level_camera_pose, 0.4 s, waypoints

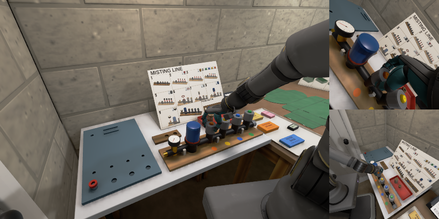R 176 365 487, 0 100 0, -59 0 81, 31, tips 12 18 104, 20 61 105, 5 62 105. Camera 1283, -1 50 87, 100 3 0
R544591372500600500441500581031t500500500i500500500m500500500

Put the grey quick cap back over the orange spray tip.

R544591372500600500442500581038t500496500i500504500m500503500
